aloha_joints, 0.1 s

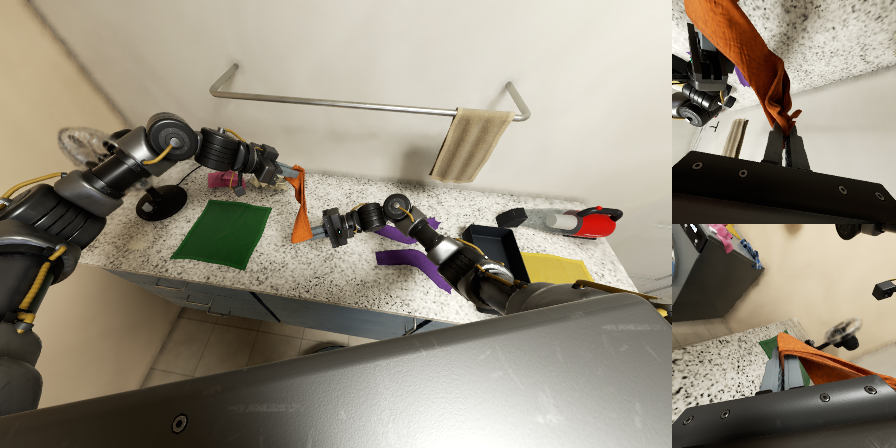R joints 30 17 -34 81 -63 10 137, 491 19 461, 0 98 -22, 45 20 87, 4. L joints 72 27 -68 91 -55 -6 74, 623 25 598, 28 -70 -66, 93 36 1, 6. Torso joints 941. Base. Head -10 55. Camera 122 -13 1039, 56 -10 -82, -17 -98 0
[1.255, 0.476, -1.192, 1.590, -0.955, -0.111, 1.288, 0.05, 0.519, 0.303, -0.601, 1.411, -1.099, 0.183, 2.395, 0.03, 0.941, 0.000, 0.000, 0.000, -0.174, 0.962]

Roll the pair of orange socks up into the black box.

[1.259, 0.425, -1.223, 1.454, -0.945, -0.021, 1.156, 0.03, 0.502, 0.315, -0.602, 1.430, -1.076, 0.241, 2.279, 0.01, 0.941, 0.000, 0.000, 0.001, -0.174, 0.961]
